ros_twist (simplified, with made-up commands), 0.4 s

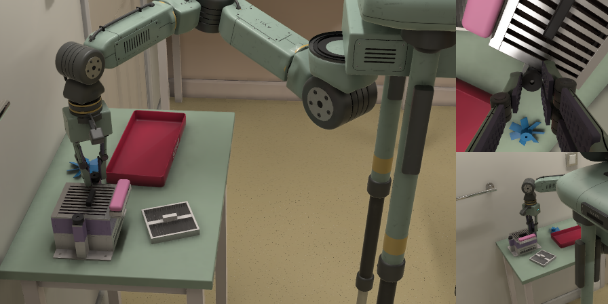R 714 72 838, 0 0 -100, 88 47 0, 21. Base. Camera 328 1284 1690, 8 -84 -54, -100 -9 0

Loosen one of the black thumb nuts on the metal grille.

twist: {linear: {x: 0.002, y: 0.000, z: -0.002}, angular: {x: 0.00, y: 0.00, z: 2.17}}
gripper: {position: 0.015}
cmd_vel: {linear: {x: 0.000, y: 0.000}, angular: {z: 0.000}}
